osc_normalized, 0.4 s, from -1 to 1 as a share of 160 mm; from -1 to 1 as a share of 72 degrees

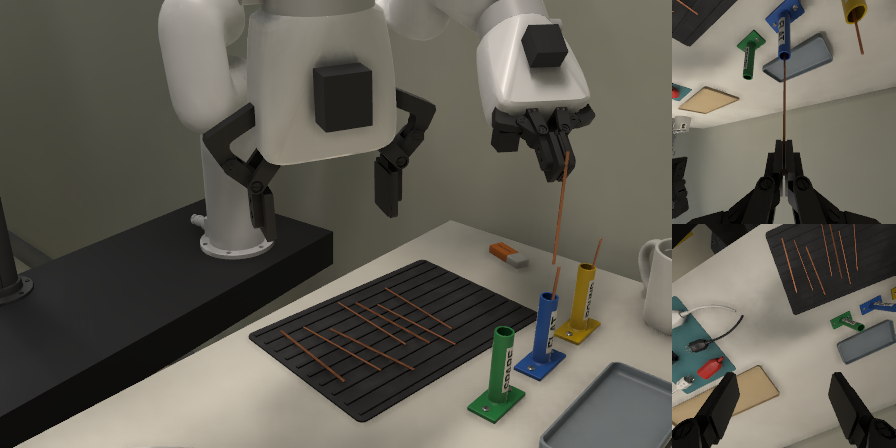R 530 -25 243, -1 7 -100, 56 83 5, 89. L 609 240 231, 56 -54 -63, 69 72 0, 2. Camera 825 -405 445, -55 73 -41, 80 60 0

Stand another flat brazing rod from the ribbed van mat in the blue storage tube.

[0.000, 0.000, 0.000, 0.000, 0.000, 0.000, -1.00, 0.002, 0.001, -0.248, 0.000, 0.000, 0.000, 1.00]
